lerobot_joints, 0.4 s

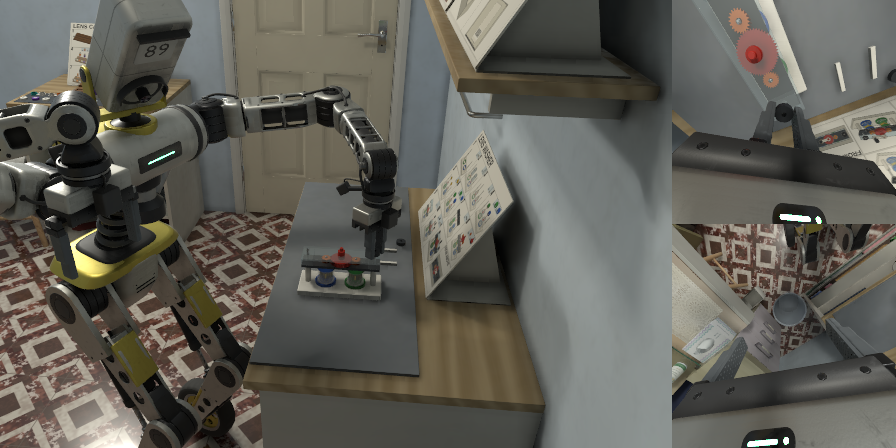R joints -3 115 36 124 -50 100 -133, 278 -292 1080, 0 0 -100, 0 100 0, 110. L joints 97 41 -102 87 -84 83 -149, 503 213 877, 0 0 -100, 25 97 0, 24. Torso joints 337. Base. Camera 922 -746 1539, -41 76 -50, 87 49 2
{"right_j1.pos": -2.7, "right_j2.pos": 115.3, "right_j3.pos": 35.9, "right_j4.pos": 124.2, "right_j5.pos": -50.3, "right_j6.pos": 99.6, "right_j7.pos": -133.4, "right_grip.pos": 100, "left_j1.pos": 97.5, "left_j2.pos": 40.8, "left_j3.pos": -102.0, "left_j4.pos": 86.8, "left_j5.pos": -84.0, "left_j6.pos": 83.1, "left_j7.pos": -149.4, "left_grip.pos": 22, "t1.pos": 336.8, "forward.pos": 0.0, "left.pos": 0.0, "turn_left.pos": 0.0}

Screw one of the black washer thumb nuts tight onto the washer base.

{"right_j1.pos": -2.6, "right_j2.pos": 115.3, "right_j3.pos": 35.9, "right_j4.pos": 124.2, "right_j5.pos": -50.3, "right_j6.pos": 99.6, "right_j7.pos": -133.4, "right_grip.pos": 100, "left_j1.pos": 97.4, "left_j2.pos": 40.4, "left_j3.pos": -102.0, "left_j4.pos": 86.2, "left_j5.pos": -83.7, "left_j6.pos": 83.6, "left_j7.pos": -134.3, "left_grip.pos": 31, "t1.pos": 336.8, "forward.pos": 0.0, "left.pos": 0.0, "turn_left.pos": 0.0}
